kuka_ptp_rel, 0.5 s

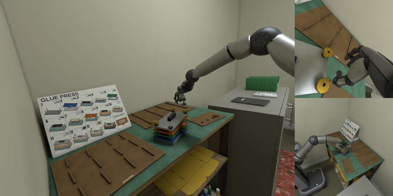R joints 137 7 5 76 -32 -28 35, 647 -190 117, 0 0 -100, 97 -25 0, 22, tips 13 15 91, 13 64 92, 5 36 62, -9 34 55. Torso joints 629. Base. Camera 155 427 366, 77 -59 -24, -62 -78 -10

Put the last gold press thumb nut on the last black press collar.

PTP_REL {A1 6.98, A2 22.49, A3 -2.08, A4 12.10, A5 -7.66, A6 5.86, A7 -22.37}
GRIP(22.2)
